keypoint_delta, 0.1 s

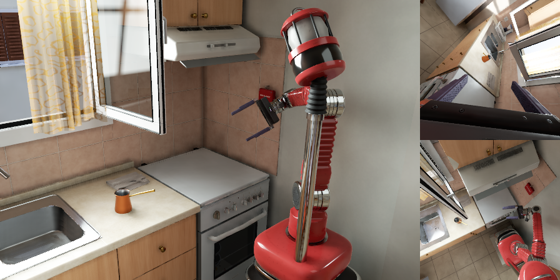R 150 517 1661, -87 44 -21, -49 -77 40, 128. Camera 860, 0 33 94, 100 -1 0

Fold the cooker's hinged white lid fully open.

R499565495484494510503473488
